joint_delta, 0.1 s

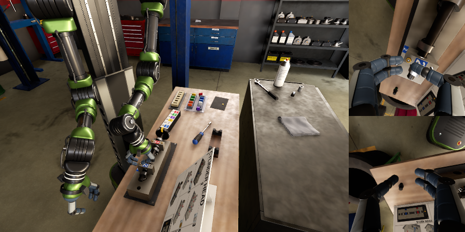R joints 24 -3 99 -27 -66 -135, 442 -432 942, 0 1 -100, -43 90 1, 35, tips 0 -27 146, 12 25 147, -12 25 147. L joints -54 25 62 -29 -91 -80, 415 -188 928, -13 -13 -98, 69 70 -19, 14, tips 0 16 129, 12 -15 131, -12 -15 130. Torso joints 804. Base. Camera 907 -402 1599, -59 52 -62, 68 73 -2

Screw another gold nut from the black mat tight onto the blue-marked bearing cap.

R500500500500500500501t500500500i500500500m500500500 L510532449568367816499t500500500i500500500m500500500 B500500500
